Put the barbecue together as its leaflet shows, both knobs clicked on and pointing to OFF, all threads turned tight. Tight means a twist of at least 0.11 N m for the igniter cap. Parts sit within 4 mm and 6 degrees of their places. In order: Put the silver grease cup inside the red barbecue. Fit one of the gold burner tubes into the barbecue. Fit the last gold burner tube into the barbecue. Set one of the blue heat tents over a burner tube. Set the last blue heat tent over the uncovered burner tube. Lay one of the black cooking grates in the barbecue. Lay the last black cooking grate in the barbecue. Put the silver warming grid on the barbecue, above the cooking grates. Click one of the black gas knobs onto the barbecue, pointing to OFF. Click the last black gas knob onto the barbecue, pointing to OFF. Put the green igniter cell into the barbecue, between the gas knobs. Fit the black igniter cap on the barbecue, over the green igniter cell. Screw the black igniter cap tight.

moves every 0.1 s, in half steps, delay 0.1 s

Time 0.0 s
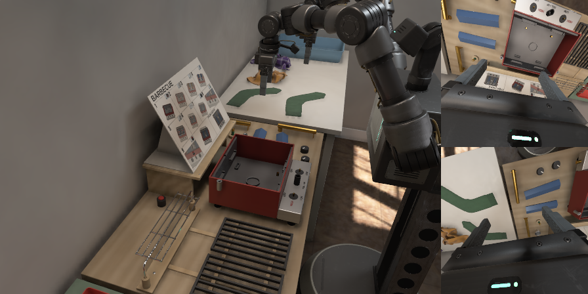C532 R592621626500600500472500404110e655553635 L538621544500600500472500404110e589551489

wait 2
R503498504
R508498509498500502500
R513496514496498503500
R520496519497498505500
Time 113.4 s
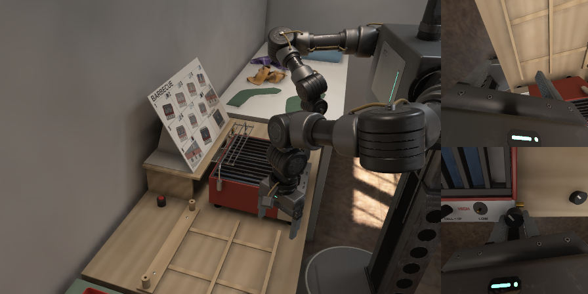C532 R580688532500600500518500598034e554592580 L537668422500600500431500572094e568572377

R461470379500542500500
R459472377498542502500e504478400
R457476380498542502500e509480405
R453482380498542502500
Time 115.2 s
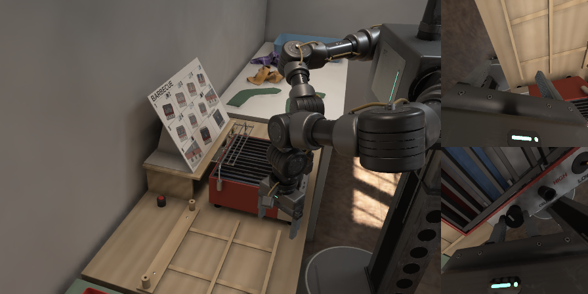C532 R562688486500600500569500573034e560594541 L537668422500600500431500572094e568572377

R502514498
R500522498
R500526500
R500524500
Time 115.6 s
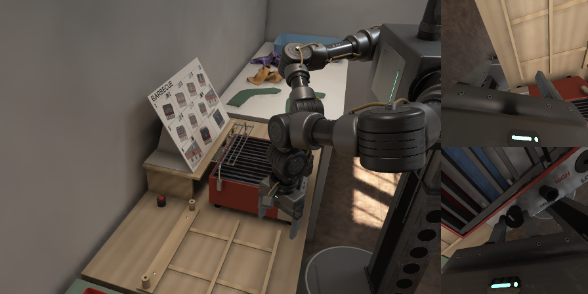C532 R562691485500600500569500573034e560596540 L537668422500600500431500572094e568572377

R500526500
R500526500
R498522500
R498528500
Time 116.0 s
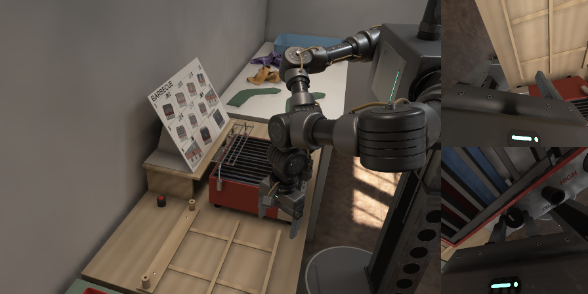C532 R562694485500600500569501573034e561599540 L537668422500600500431500572094e568572377

hold
hold
R498530500
hold
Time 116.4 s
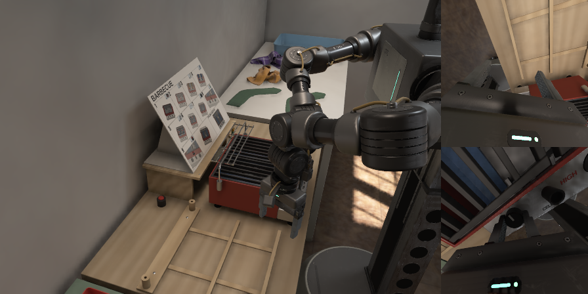C532 R562694485500600500569500573034e561599540 L537668422499600500431499572094e568572377

hold
R498522500
R498514500
R498506500
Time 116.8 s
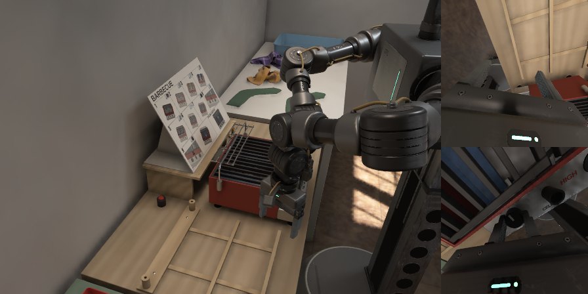C532 R562694485500600500569500573034e561599540 L537668422499600500431499572094e568572377

R498500500
R498498500
hold
hold
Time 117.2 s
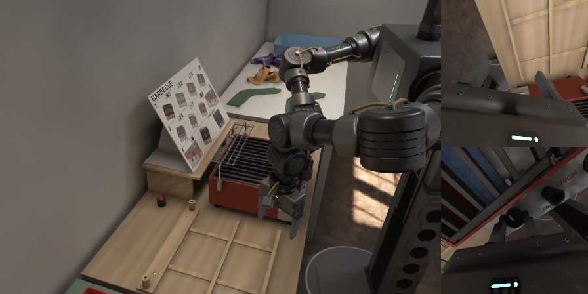C532 R562694485500600500569500573034e561599540 L537668422500600500431500572094e568572377

R498498500502500500512
hold
hold
hold
R500488500
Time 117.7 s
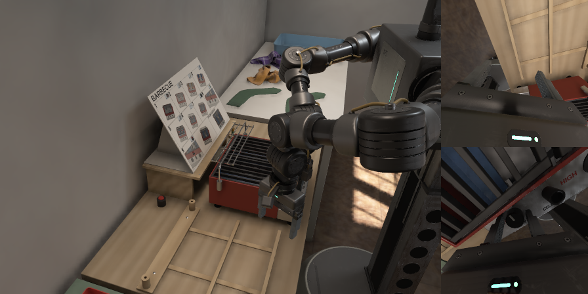C532 R562694485500600500569500573046e561598539 L537668422500600500431500572094e568572377

R500468502
R503450508500498500510e492460514
R510442521500494500500e488454525
R519452545500488500500e484460544
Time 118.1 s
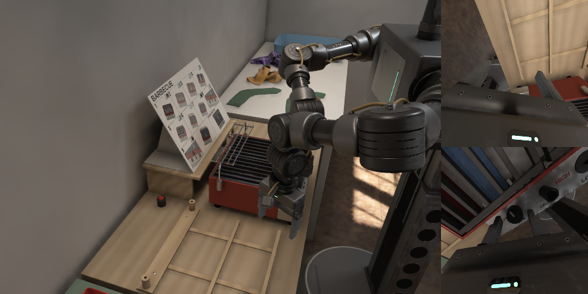C532 R562687486500600500568500573056e559592542 L537668422500600500431500572094e568572377

R530474576500480498500e478476569
R541494600500472498500
R546504616500466498500
R543506620500464500500
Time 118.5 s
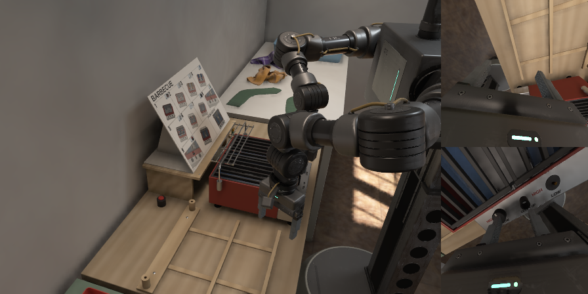C532 R569682502500600500556500583056e555589558 L537668422500600500431500572094e568572377

R541516621500466500500
R539520621502466500500
R536522619502466498500e502512597
R534524620500466498500e509512602
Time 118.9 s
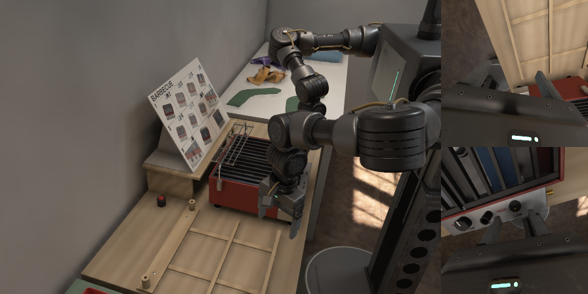C532 R577685526500600500535500594056e554591578 L537668422500600500431500572094e568572377

R534526620500466500500
R535524622500466500500
R534524620502466500500
R537526621502466500500
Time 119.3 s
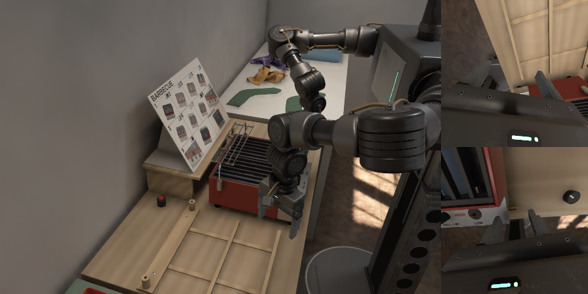C532 R584690550500600500511500599056e558595601 L537668422500600500431500572094e569572377

R534524620500466500500
R533524614500468500500
R532522606500470500500e580512625
R526518585500476500500e574506594
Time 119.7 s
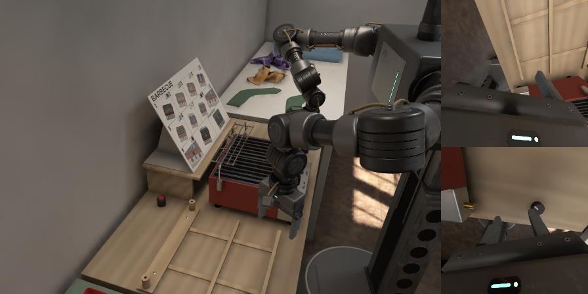C532 R591695573500600500488500599056e572600628 L537668422500600500431500572094e569572377

R517510558500482500500e557500567
R507506529502490500500e531506537
R502502512e511504514
Re501502504
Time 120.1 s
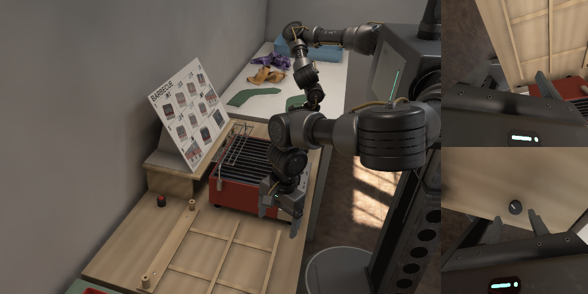C532 R594697584500600500478500597056e580600637 L537668422500600500431500572094e568572377

R500500500500500500500
hold
hold
hold
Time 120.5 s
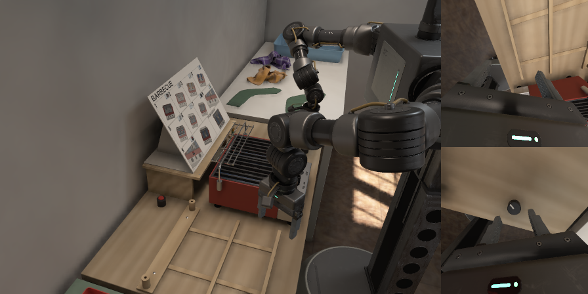C532 R594697584500600500478500597056e581600637 L537668422500600500431500572094e568572377

hold
R500516500
R502534500
R502556500
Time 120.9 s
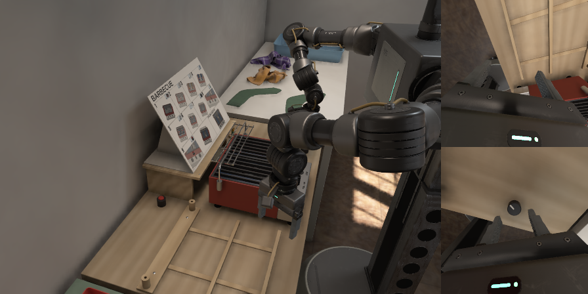C532 R594700584500600500478500597056e581603638 L537668422500600500431500572094e568572377

R502566500
R502558500e514544499
R500538500e508524501
R500518500
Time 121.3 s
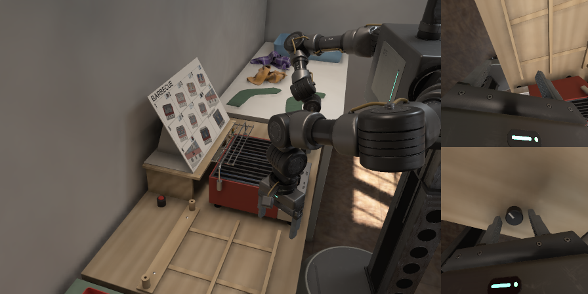C532 R594711584500600500478500597056e584612637 L537668422500600500431500572094e568572377

hold
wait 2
R500500500500500500468
hold
hold
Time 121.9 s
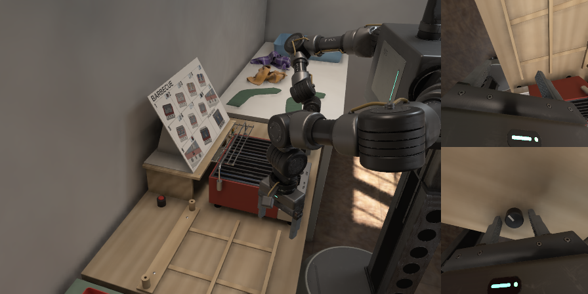C532 R594712584500600500478500597056e584612637 L537668422500600500431500572094e568572377

hold
hold
hold
R500496500
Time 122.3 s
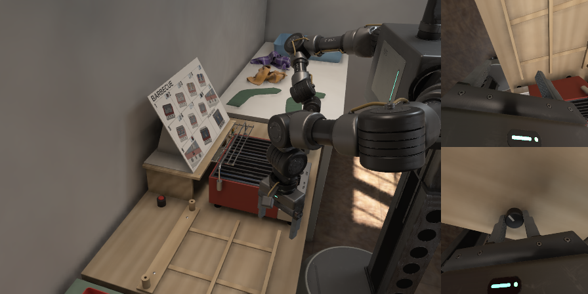C532 R594712584500600500478500597034e584612637 L537668422500600500431500572094e568572377

R500488500
R498474490500504500500
R495460474500510500500
R488448447500522500500
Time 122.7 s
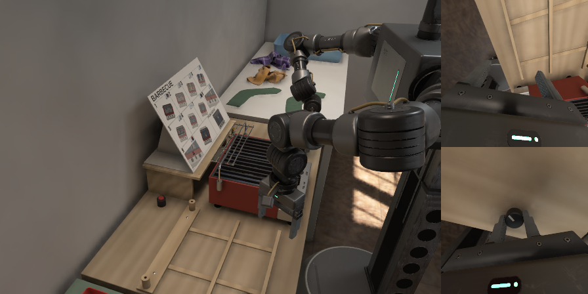C532 R594707582500600500481500598034e581609635 L537668422500600500431500572094e568572377

R481444418500536500500
R475440397500546500500e405458369
R475438389502550498500e408444354
R475438385500552498500e426438355
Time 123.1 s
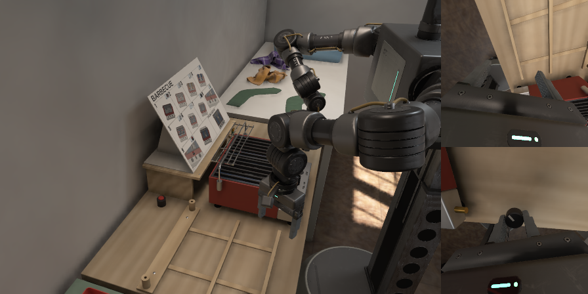C532 R589696563500600500509500600034e564601612 L537668422500600500431500572094e568572377

R475440385500552500500
R470450383500552500500
R464464383500554500500
R457484386500554500500
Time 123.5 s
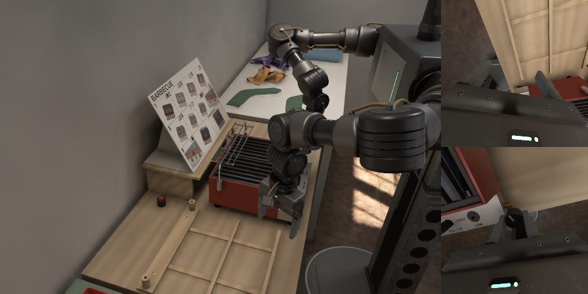C532 R583686540500600500544500590034e555591586 L537668422500600500431500572094e568573377

R452502393500550500500
R458512414498540500500
R471514444498528500500
R482510471498516502500
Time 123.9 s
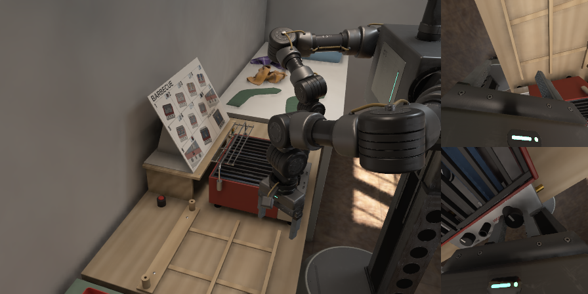C532 R575687522501600500567499574034e554592573 L537668422500600500431500572094e568573377

R494506489
hold
hold
hold
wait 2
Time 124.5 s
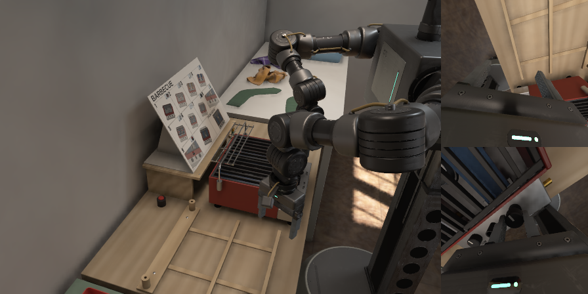C532 R574688521500600500569500572034e554593571 L537668422500600500431500572094e568573377

hold
R500510502
R500520502500502498500
R500526502
R500526502e503514493
R500526502e503514493
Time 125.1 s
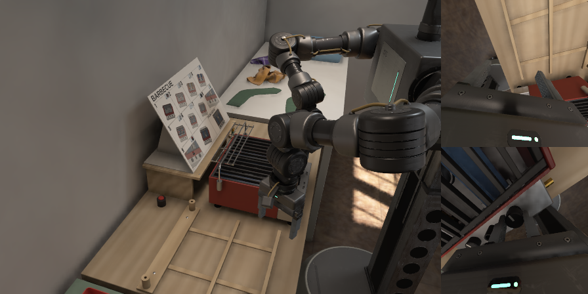C532 R574691521501600500570500572034e554596572 L537668422500600500431500572094e568572377

R500526500
R500524500
R498526500
R498528500500500500500
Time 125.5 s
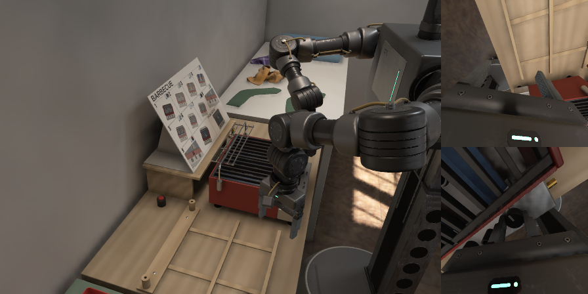C532 R574694521500600500570500572034e555597571 L537668422499600500431499572094e568572377

hold
hold
hold
hold
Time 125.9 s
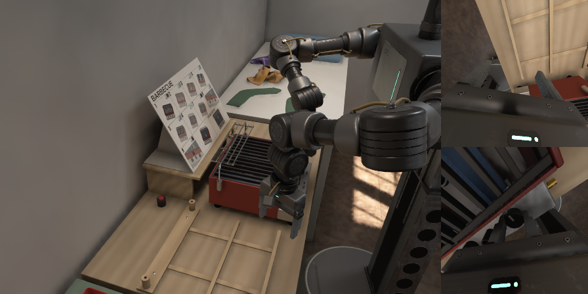C532 R574694521500600500570500572034e555597571 L537668422499600500431499572094e568572377

R498520500
R498512500
R498504500
R498498500
R498496500
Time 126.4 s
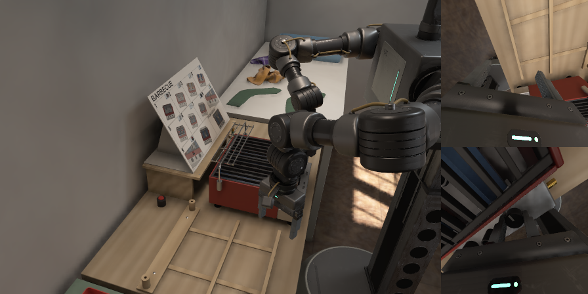C532 R574694521500600500570500572034e554597571 L537668422500600500431500572094e568572377

hold
hold
hold
R500500500
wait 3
R500500500500500500512
hold
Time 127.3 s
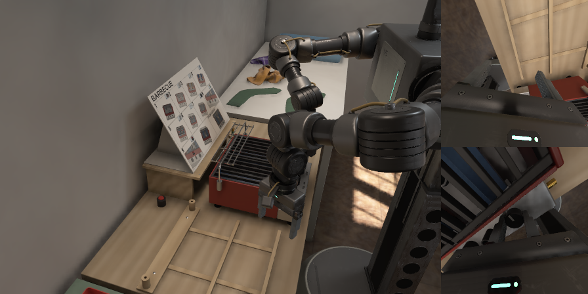C532 R574694521500600500570500572034e555598571 L537668422500600500431500572094e568572377

hold
hold
R500498500
R500482500
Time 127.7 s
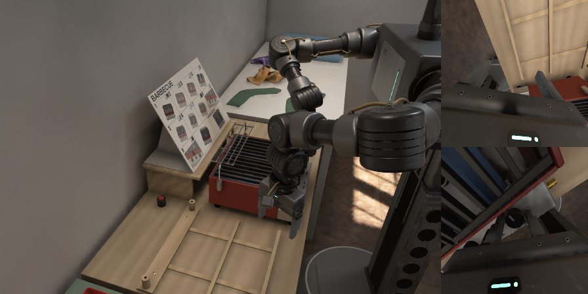C532 R574694521500600500570500572046e555597571 L537668422500600500431500572094e568572377

R500458500
R498432502
R499414504500500500490e497418505 Le500502500
R496420523500502500500e500418524
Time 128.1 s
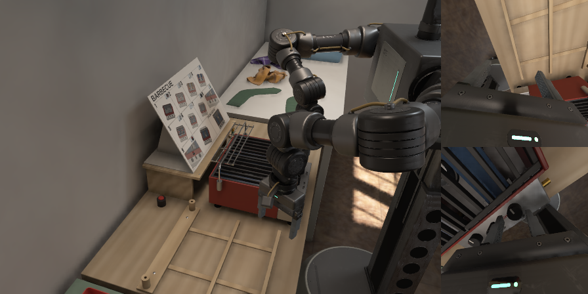C532 R574682521500600500570500572046e554587572 L537668422500600500431500572094e568572377

R493440548500506500500e504438552
R485468584500512498500e509462590
R478486612500518498500e516480619
R473498627500520500500
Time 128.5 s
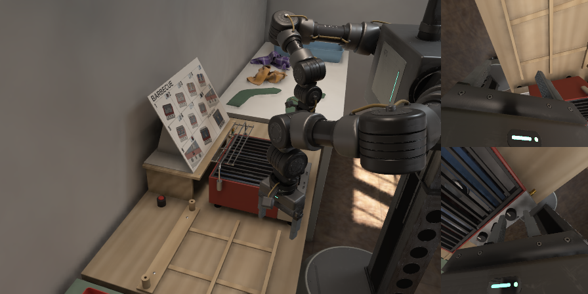C532 R571673536500600500575500566036e556577588 L537668422500600500431499572094e568572377

R469504630500520500500
R458506626502520500500
R447512620502520500500
R434518614502520500500
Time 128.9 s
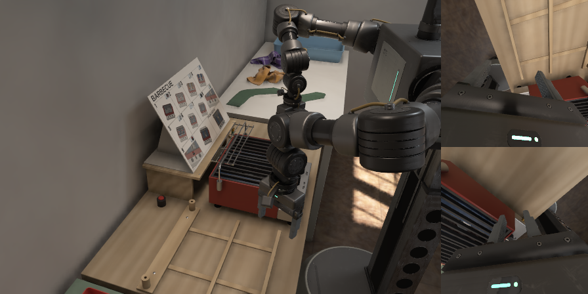C532 R563675561500600500583500555036e564578615 L537668422500600500431500572094e568573377

R424524606500520500500e546510581
R417528599500520500500e535510557
R410530594500520502500e526514540
R407532590500520502500e514516522
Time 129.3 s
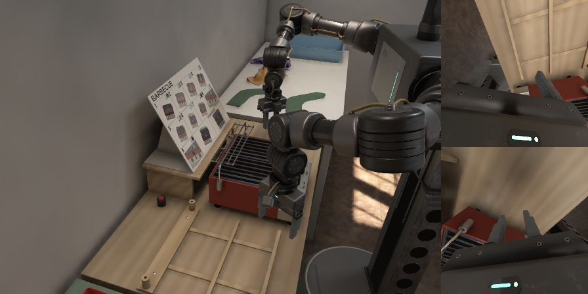C532 R547680581501600500590500543036e572581628 L537668422500600500431500572094e569573377

R407532590500520502500e505520507
R407532590502520500500e496524499
R407534590500520500500e490530488
R414532583500518502500e484528479
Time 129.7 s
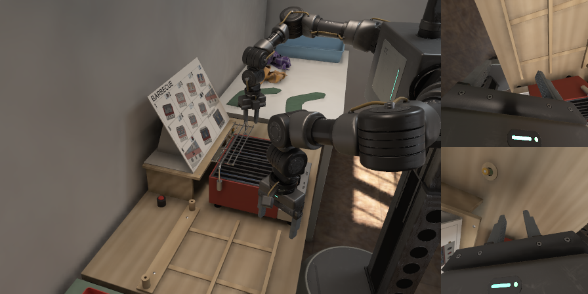C532 R528687600501600499595499530036e572586628 L537668422500600500431500572094e568573377

R419524576500516502500e478524468
R439520556502512502500e479524465
R460514536502508502500e485524474
R479506516e489512486
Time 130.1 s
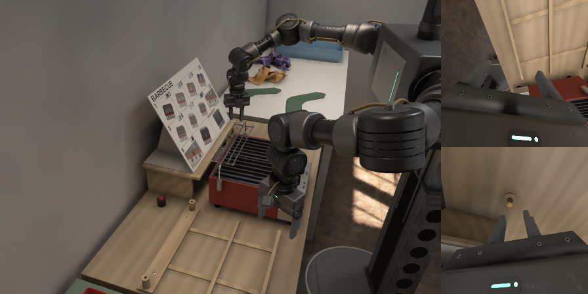C532 R515691613501600500598499521036e568590623 L537668422500600500431500572094e568572377

hold
R498500498
hold
hold
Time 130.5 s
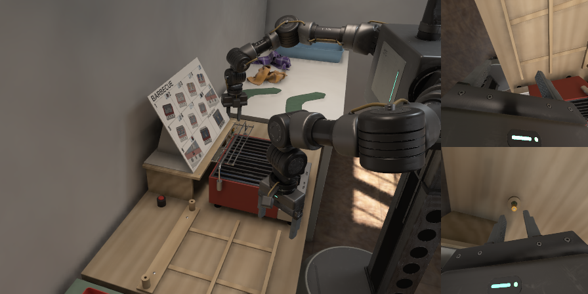C532 R514691613500600500598500521036e567591622 L537668422500600500431500572094e568573377

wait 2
R500512500
R500528502
R498548502
R498556502
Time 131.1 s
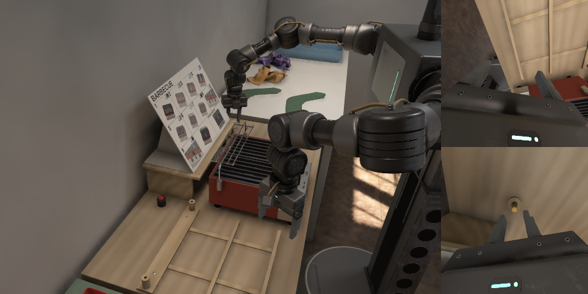C532 R514695613500600500598500521036e567595620 L537668422500600500431500572094e568573377

R500548500
R500532500
R500514500
hold
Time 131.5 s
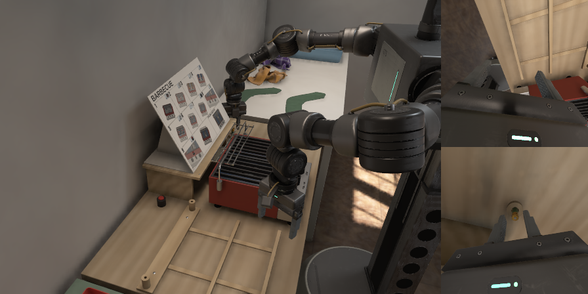C532 R514704614500600500598500521036e566600618 L537668422500600500431500572094e568573377

R500500500
hold
hold
R500500500500502500464
hold
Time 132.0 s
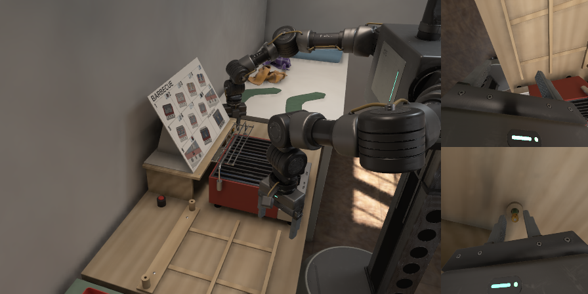C532 R514704614500600500598500520036e566600618 L537668422500600500431500572094e568573377

hold
hold
hold
hold
